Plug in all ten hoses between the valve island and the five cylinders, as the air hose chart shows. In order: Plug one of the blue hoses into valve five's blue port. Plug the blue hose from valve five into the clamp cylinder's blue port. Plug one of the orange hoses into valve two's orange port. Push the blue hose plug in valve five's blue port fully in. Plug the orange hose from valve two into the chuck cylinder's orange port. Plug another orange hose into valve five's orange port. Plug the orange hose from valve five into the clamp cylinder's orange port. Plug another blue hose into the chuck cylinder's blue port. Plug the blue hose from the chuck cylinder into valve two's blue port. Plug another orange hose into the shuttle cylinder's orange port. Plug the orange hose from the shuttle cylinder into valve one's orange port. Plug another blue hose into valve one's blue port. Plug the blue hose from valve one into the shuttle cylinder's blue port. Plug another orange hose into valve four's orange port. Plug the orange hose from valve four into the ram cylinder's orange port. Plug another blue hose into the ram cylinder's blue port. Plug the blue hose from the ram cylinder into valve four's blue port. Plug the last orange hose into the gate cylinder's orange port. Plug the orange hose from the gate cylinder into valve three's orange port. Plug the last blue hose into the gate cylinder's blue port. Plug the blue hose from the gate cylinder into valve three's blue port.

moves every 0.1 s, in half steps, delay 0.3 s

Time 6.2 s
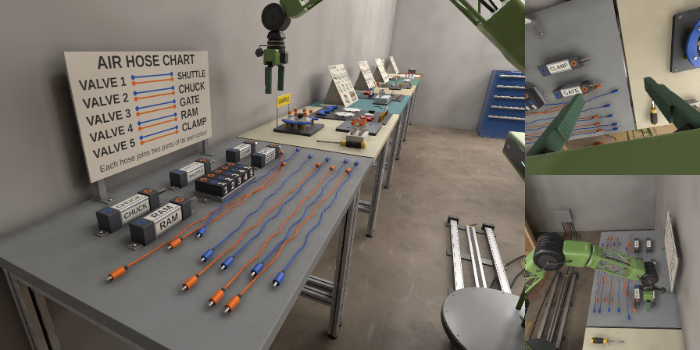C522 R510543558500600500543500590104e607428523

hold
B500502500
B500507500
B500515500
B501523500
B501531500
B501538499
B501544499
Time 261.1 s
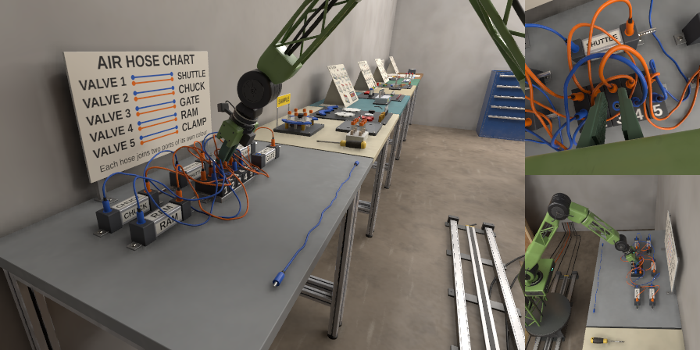C522 R470579458456587523547500588019e576447406

R568436501490472474500
R576444507490472472500
R580450513492472472500
R586460519494472470500
R588468523494470470500
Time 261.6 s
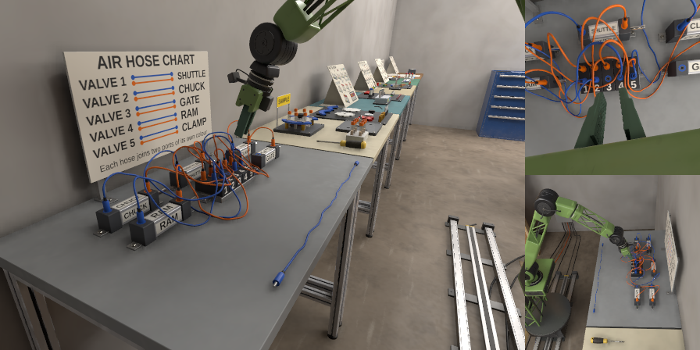C522 R487558457469595509528500596022e594437404

R590476525496470470500
R594484529498472470500
R594492531500472470500
R593500537502472470500
R591504537504472470500
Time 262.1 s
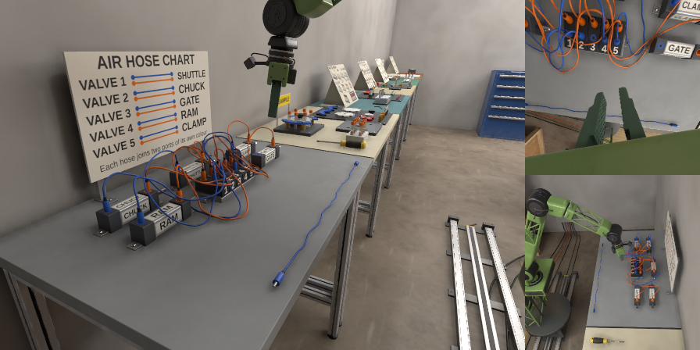C522 R507549461491600500504500600022e600434406

R591510539506470470500
R591516541506470470500
R587522541508472470500
R585530543510472470500
R583532543512472472500
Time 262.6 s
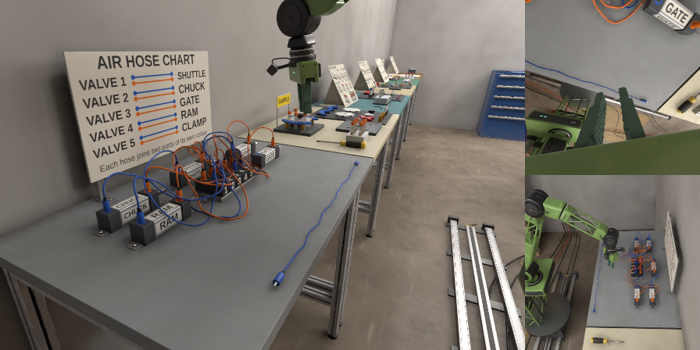C522 R534550472518598505475500597022e605433409

R579538543512470472500
R575544543514470474500
R571550543516472474500
R567554543518472476500
R561562543518470476500
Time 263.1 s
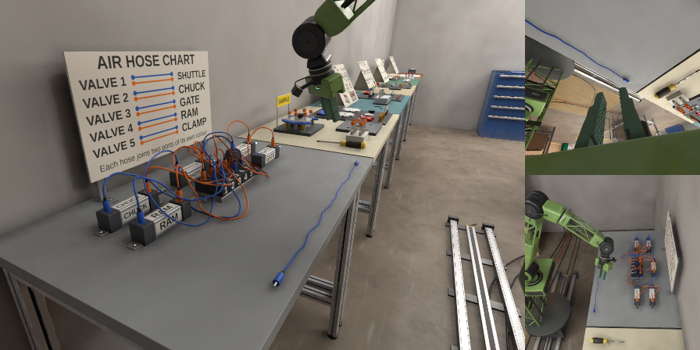C522 R556558483538590521451500587022e606433412

R555566541518470476500
R545572537520470478500
R538574533520472480500
R526564526518476486500
R514550518514482490500
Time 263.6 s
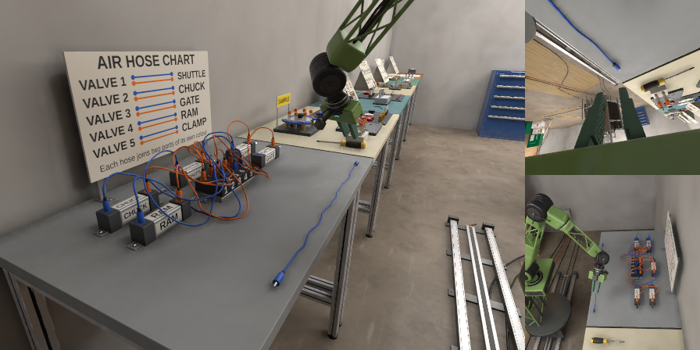C522 R573573494547576545430500572022e600438419

R506528508508490494500
R502516504504496496500
R502504502
hold
hold
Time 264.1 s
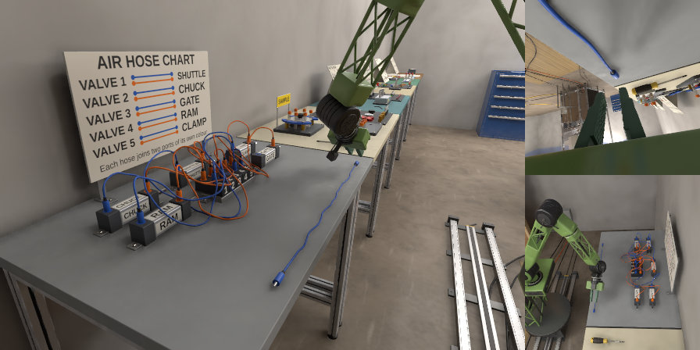C522 R578586499546565561420500560022e593444424

R506506516506492496500
R514514532512484492500
R517524540516480488500
R515528538518480488500
R510530528514486492500
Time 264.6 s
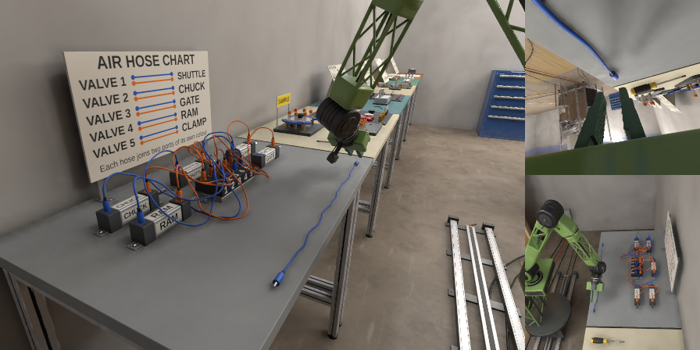C522 R578587500545562564418500558022e592445426

R506526516508492498500
R502520506
R502518504
R500512500
R500506500
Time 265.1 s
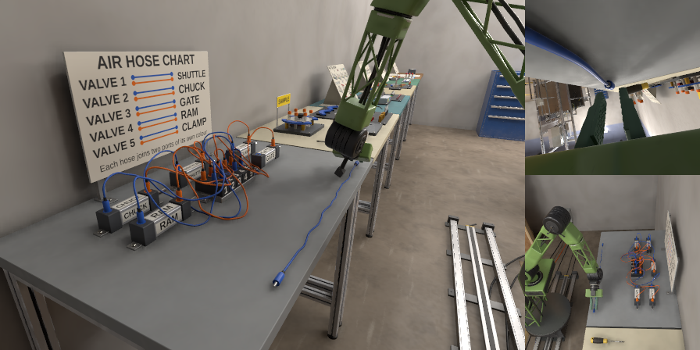C522 R582594508539551577411500546022e585453435

hold
R500500500500500498500
R500500500500500498478
hold
hold
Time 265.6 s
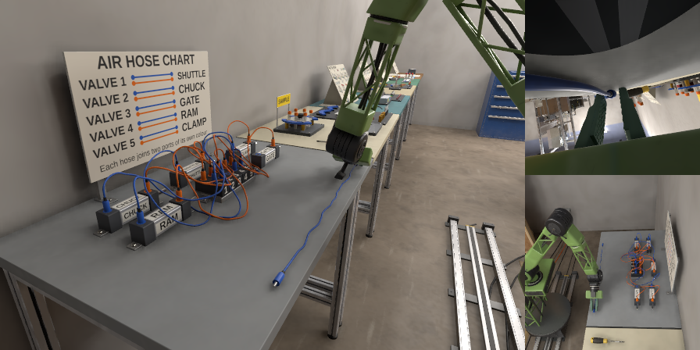C522 R582597509539551577411500546022e584455436

hold
hold
hold
hold
hold
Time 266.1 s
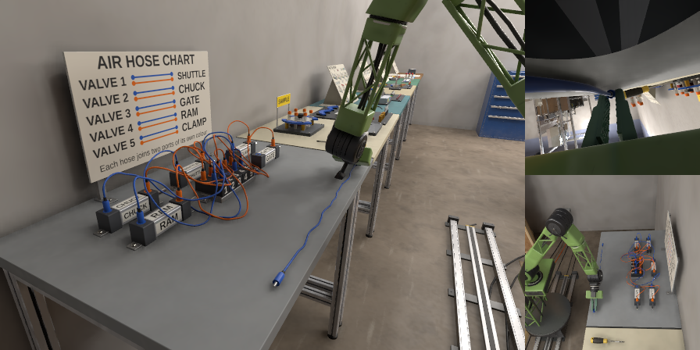C522 R582597509540550577411500546011e584455436

R500480500496502502500
R498458500492506506500
R496438498484512510500
R490432500476518514500
R484426502474522518500
R476426502474522520500
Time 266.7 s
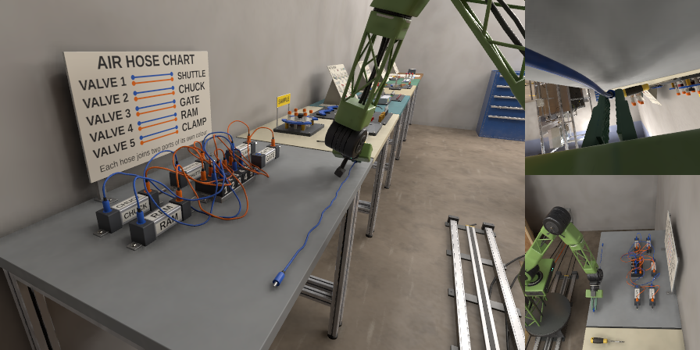C522 R581591508540554574412500548011e591448431

R464432502474520520500
R456434501476520520500
R448442501476520520500
R442448499476522522500
R436454499478522524500
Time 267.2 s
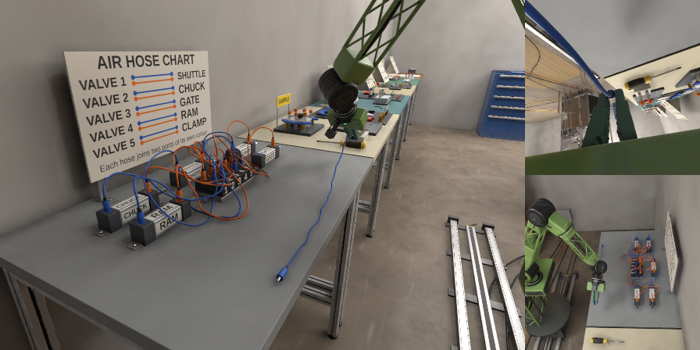C522 R576573509542574553422500563011e604438424

R430460499478522524500
R426468499480520526500
R422476497480520526500
R420482495482522526500
R418488495482522526500
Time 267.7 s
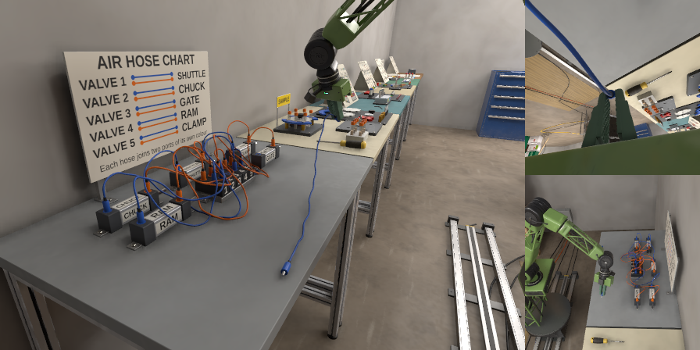C522 R560559508533590528436500577011e607437424

R418494493484522528500
R418500493484522530500
R416508491486522530500
R418514489488522530500
R418522487488522530500
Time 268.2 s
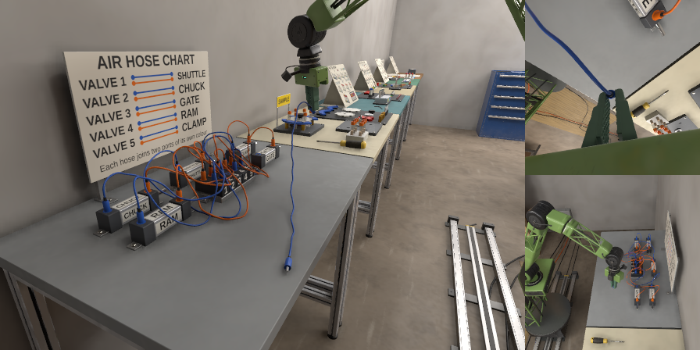C522 R538554507514599508451500587011e603441429

R422528485488522530500
R424534485490522532500
R428540485492522532500
R434550483494522532500
R438560483494522532500
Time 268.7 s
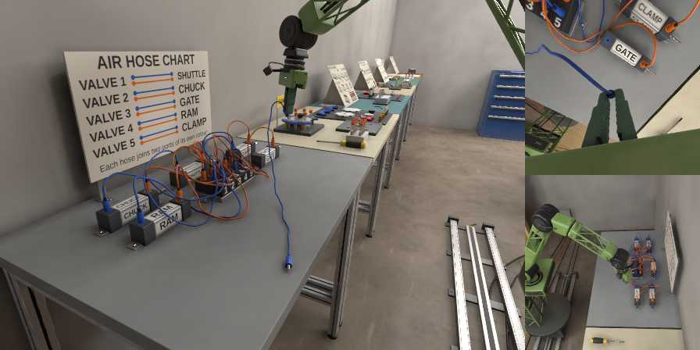C522 R516558504487599496469500595011e598445433

R450564483494522532500
R460568487496520530500
R472566492498514520500
R484560494500508508500
R492542496
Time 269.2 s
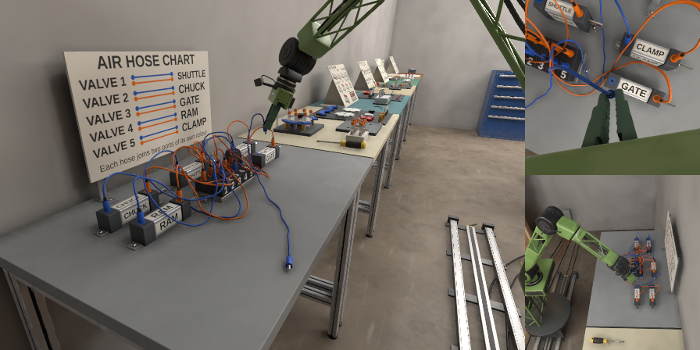C522 R498572500456590495490500599011e593450437

R498522496
hold
hold
hold
hold
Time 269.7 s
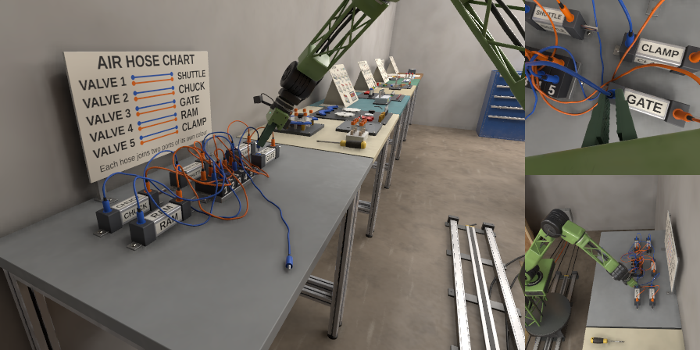C522 R494582499450587497495500600011e590453439

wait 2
R500508500
R498514500
R498516500
R500514500
R500516500
R500522500
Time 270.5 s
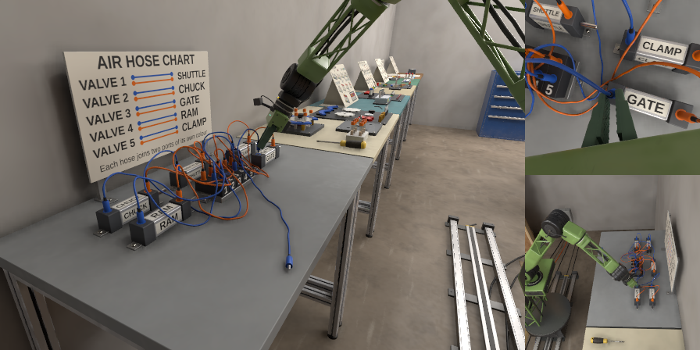C522 R494584499450587497495500600011e589454440

R500524500
R500526500
hold
hold
R500506500
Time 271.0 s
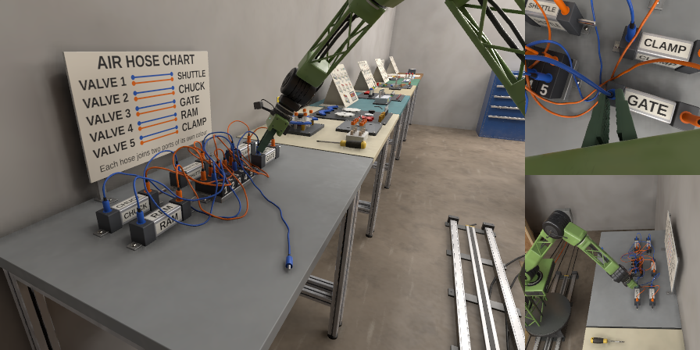C522 R494587499449586498495500600011e588455441

R500500500
R500498500
hold
hold
R500498500500500500510
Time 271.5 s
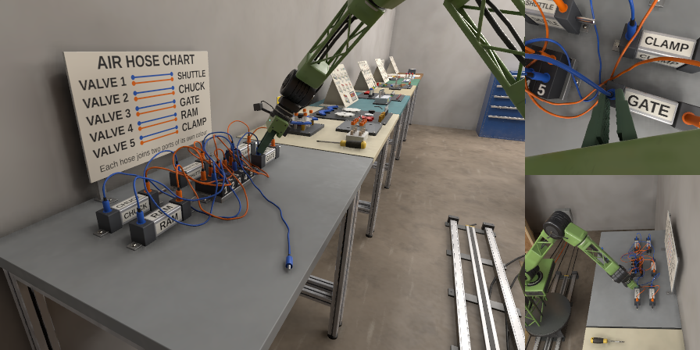C522 R494587499450586497495500600011e588455441

R500498500500500500508
hold
hold
R504496500
R510486500
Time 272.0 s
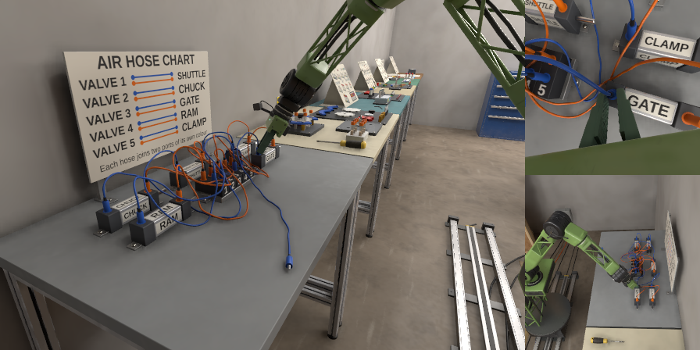C522 R494587499450587497495500600019e588455441

R518464498
R526438496
R534418488500504496500
R538414479500514488500
R534420466498522480503
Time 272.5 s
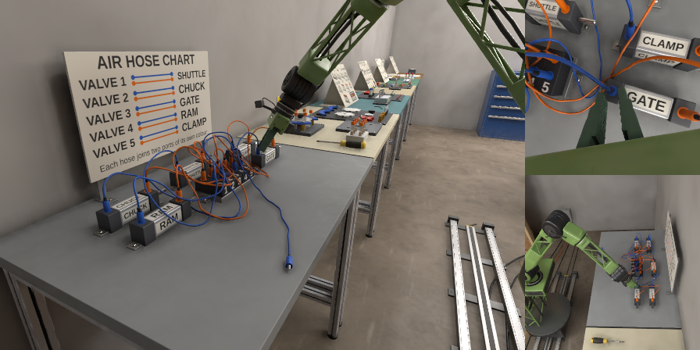C522 R497582499450587497495500600019e593451438

R531432458498524478500
R527442452498526476500
R527446438496528474500
R523452426494530474500
R521462418492530474500
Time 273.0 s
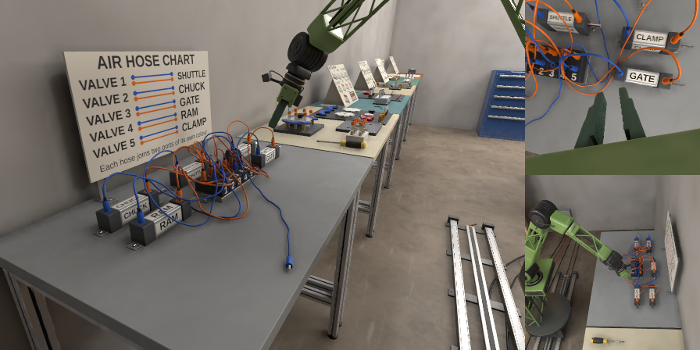C522 R506562491462593503511501599022e602439422

R517472412492530474500
R513480408490530474500
R511486406488530474500
R509492404486530474500
R505498402484528476500
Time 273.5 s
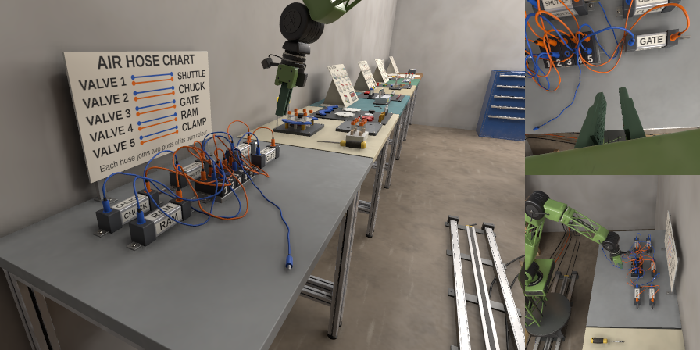C522 R511551473483598506535500594022e604433410

R503502402484528478500
R503506402482530478500
R501512402480530478500
R499518402480530480500
R499520404480530482500
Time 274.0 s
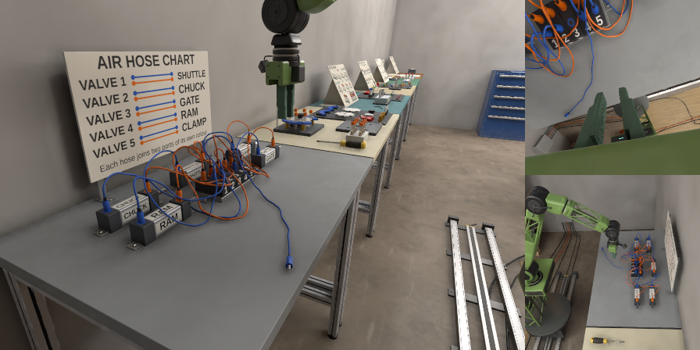C522 R514549448505600496559500581022e600432401

R499522402478530482500
R499528406476530484500
R497532406474530486500
R497536408474530486500
R495542410474530488500
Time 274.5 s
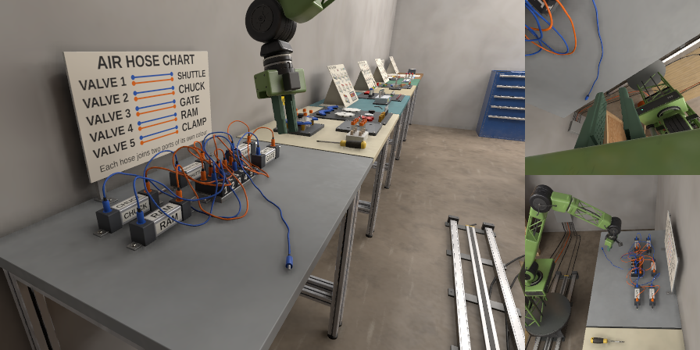C522 R514553422519595477579500562022e594435397

R497546412474530490500
R497550416474530490500
R495556422472530492500
R497562428472530494500
R499570436472530496500
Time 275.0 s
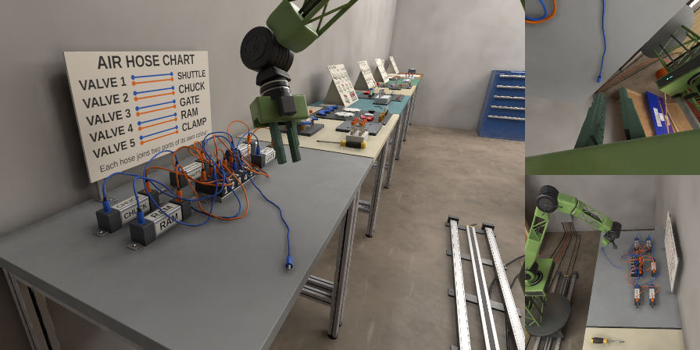C522 R514564396520584449593500536022e585439396

R497572444474530498500
R497562460478526498500
R496546474484518500500
R496530488490510500500
R498516494
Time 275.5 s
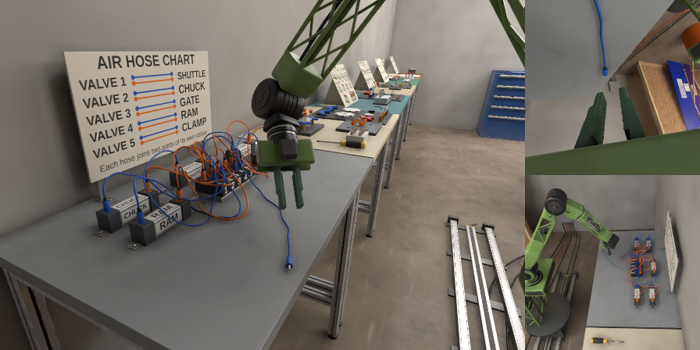C522 R514581379507569428599500510022e574447400

R500504498498502500500
hold
hold
hold
R498508482492506500500
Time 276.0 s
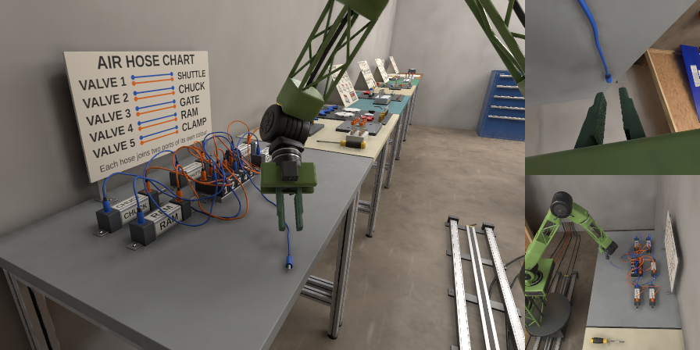C522 R513587377503564423600500504022e571450402

R495514464484514502500
R493524456480516502500
R495526460480516502500
R494530470484512500500
R496526480490506500500
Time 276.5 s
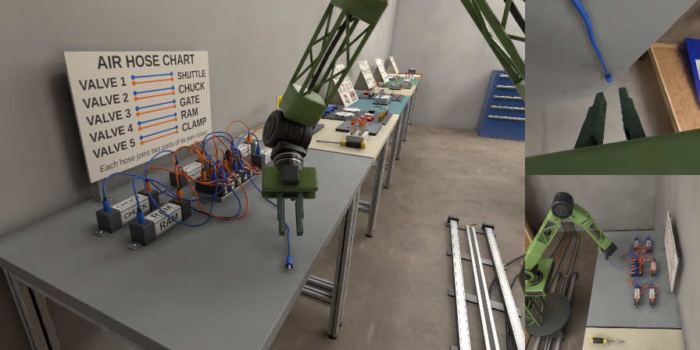C522 R512589372497558419600501497022e567452402

R498520490
R500518498
R502510500
R500506500
hold
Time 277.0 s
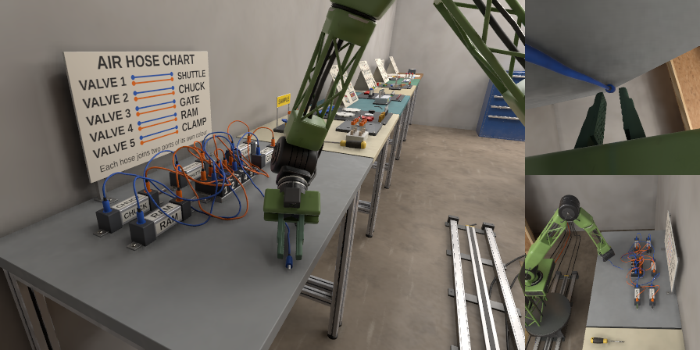C522 R511595366492550414600500490022e560458404

R500500500500502500478
hold
R500500500
hold
hold
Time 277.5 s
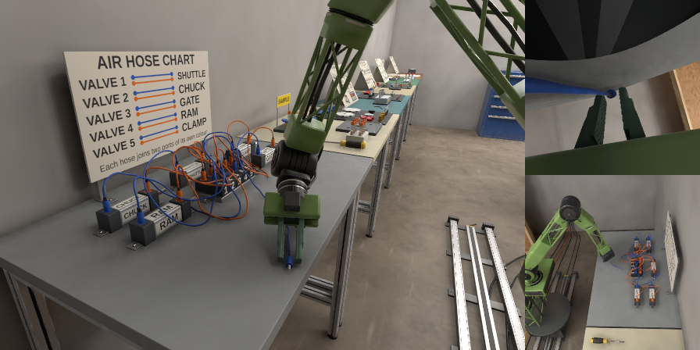C522 R512596366491550414599500490014e560459404

hold
hold
hold
R500480502504496500500
R500458504510494500500
R502438510520490500500
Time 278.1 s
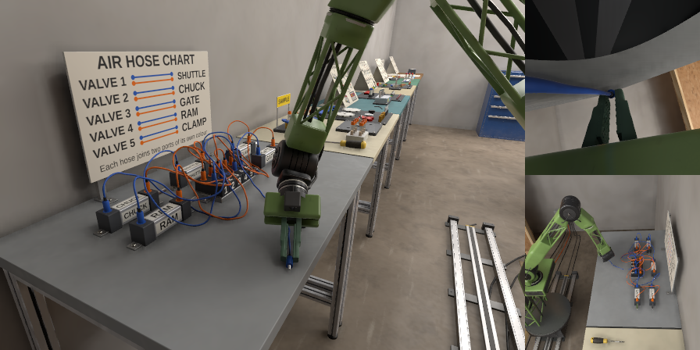C522 R512596366491550414599500489011e560459404

R500428518528484498500
R500424528532482498500
R497426536534482500500
R497432546532482502500
R497436554532480502500
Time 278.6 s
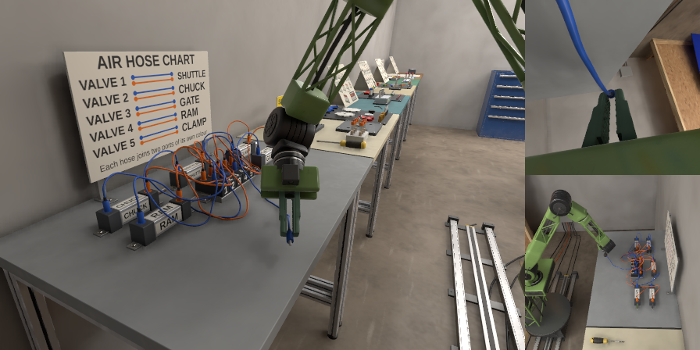C522 R512583369499563422600500499011e571448398

R495444564534480502500
R495450568534482504500
R493456574532482506500
R493464578532480506500
R491472582534480508500
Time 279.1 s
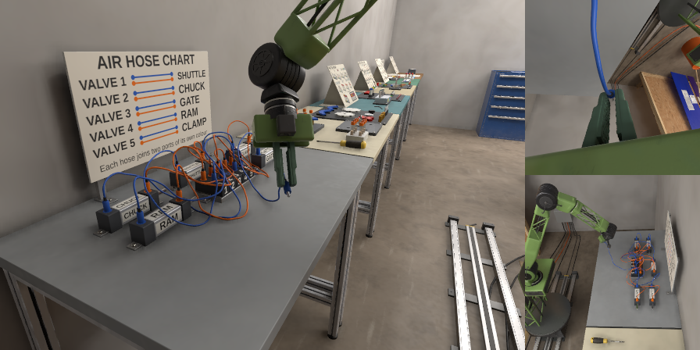C522 R511564385509585448598501518011e589436390

R489476584534482508500
R485482586532482510500
R483490586532480510500
R481496588532480512500
R477504586532482514500
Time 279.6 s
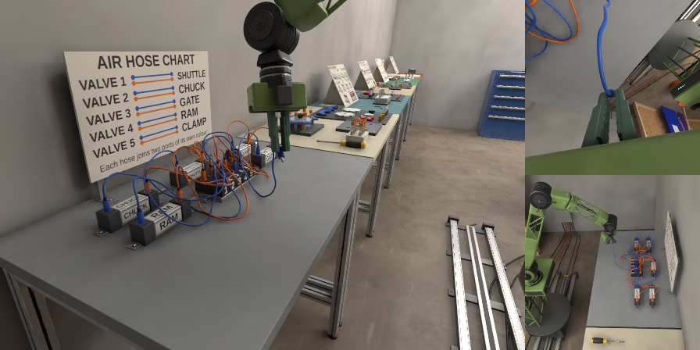C522 R508556407508597476594501534011e595433389

R471510586530482516500
R467516584530480516500
R463524579530480516500
R461530573530482518500
R457536567528482520500
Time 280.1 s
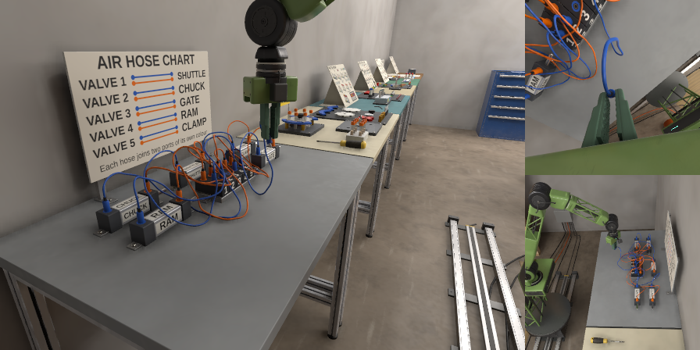C522 R501557429497600504586501550011e595433392

R453542563528482520500
R449548557528482520500
R445552549526482520500
R447556539520484518500
R450558533516486516500
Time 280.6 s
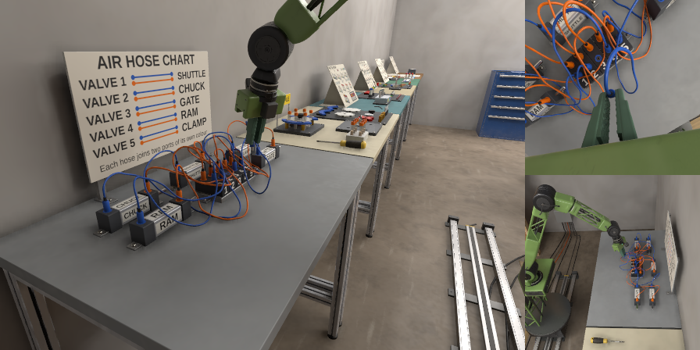C522 R489566447478594526577500564011e589437396

R456554525512490512500
R462550517
R474538510
R486520506
R496508502
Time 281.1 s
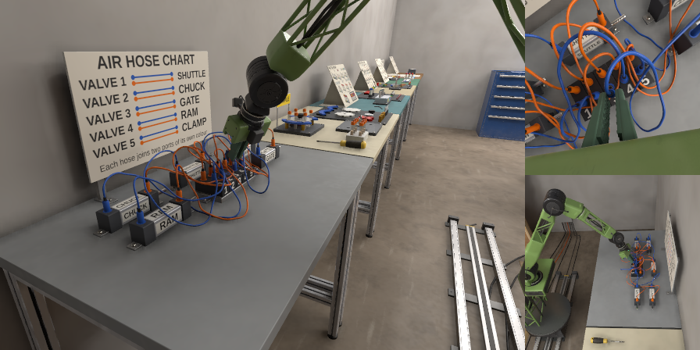C522 R476579455464587535570500572011e577445401

R498502502
hold
hold
hold
hold
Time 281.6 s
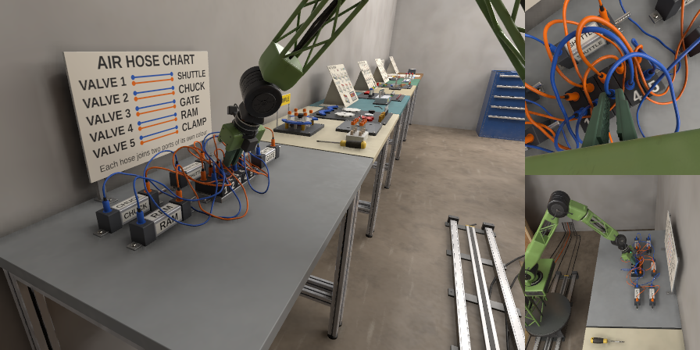C522 R474582456464586535570500572011e574447402

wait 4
R500506498
R500512498
R500514498
R500514500
R500518500
R500524500
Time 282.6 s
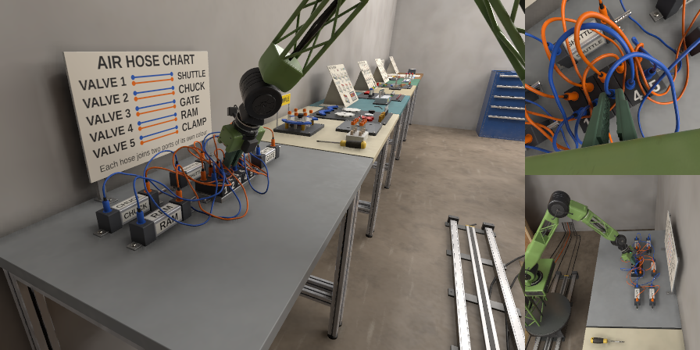C522 R474583456464586535570500572011e574448402

R498526500
R498526500
hold
hold
R500508500
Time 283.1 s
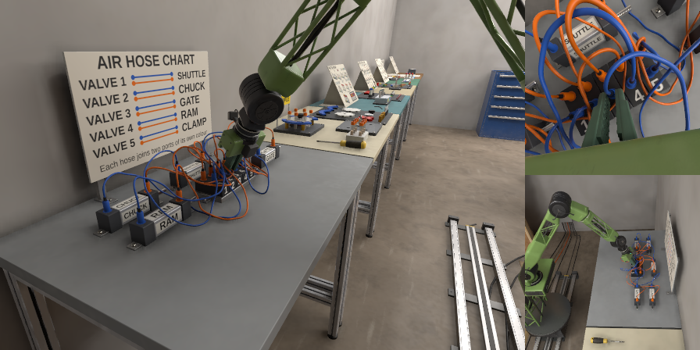C522 R474586456463586536570500572011e572449403

R500500500
R500498500
hold
hold
R500498500500500500510
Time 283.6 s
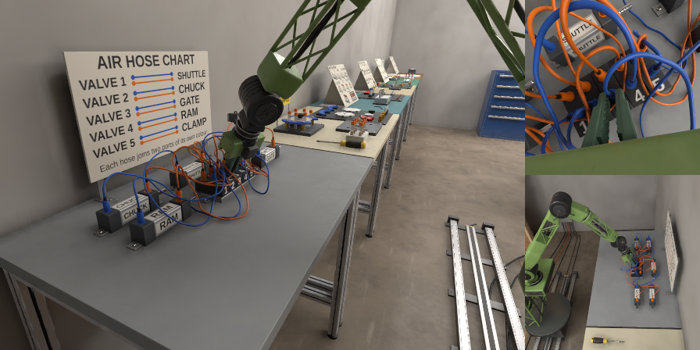C522 R474587456464586535570500572011e572449403

R500498500500500500508
hold
hold
R500500500
R504490496
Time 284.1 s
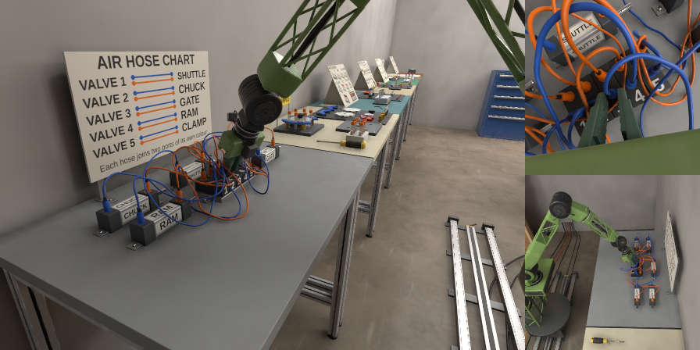C522 R474586456464587535570500572019e572449403

R510478490
R516454484500498500500
R520434480500496500500
R528416476500494500500
R534410474500492500500
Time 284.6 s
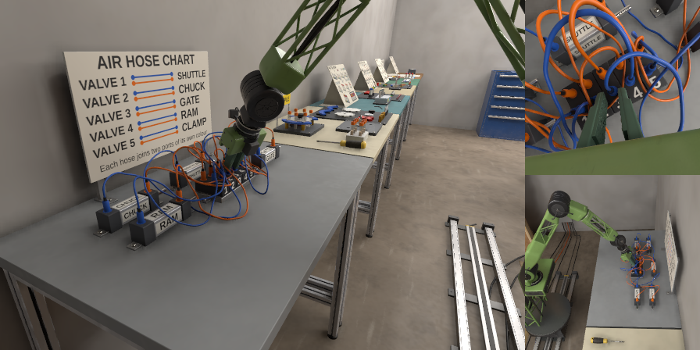C522 R476583454464587535570500572019e574448402

R538408475500492500500
R542410475498492500500
R548416475498492500500
R558420475500492500540
R564426475500492498540
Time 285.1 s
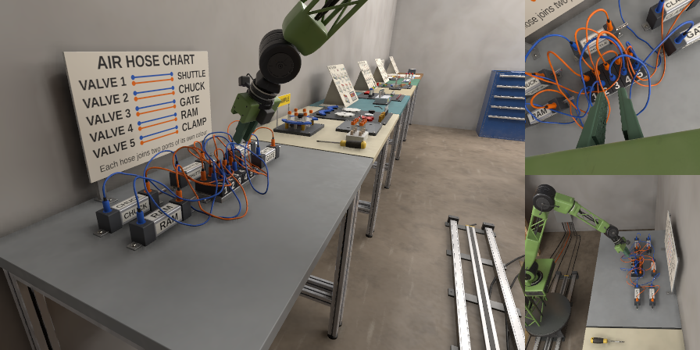C522 R485558447461586532564500577019e595433393

R566432477500492498540
R554444481500494500540
R538458485500496500536
R520476492
R510488496
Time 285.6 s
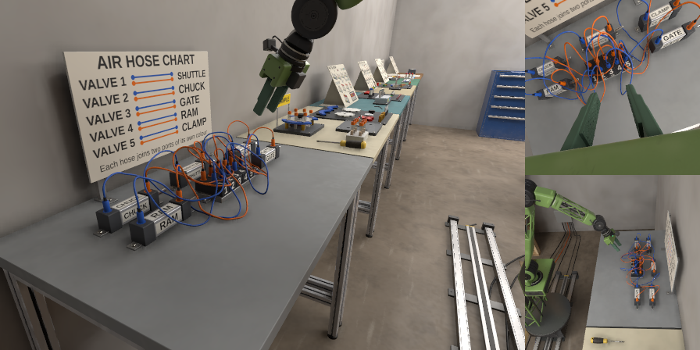C522 R501539441459586530559500581058e617423385

R504494500
hold
hold
hold
hold
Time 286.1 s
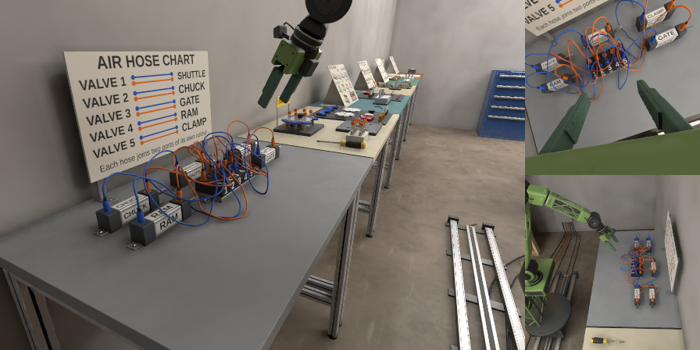C522 R504535440459586529558500581080e622421383

hold
hold
hold
hold
hold
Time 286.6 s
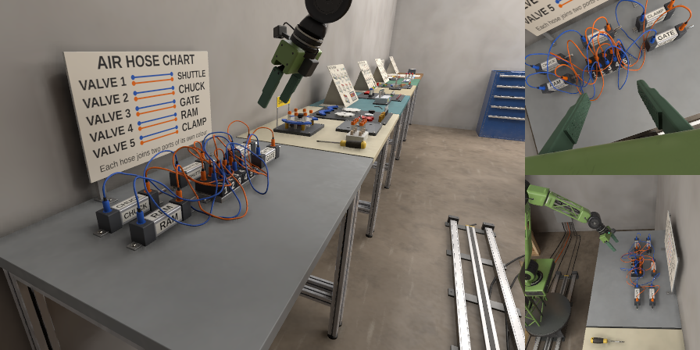C522 R504535440459586529558500581080e622421383

hold
hold
hold
hold
hold
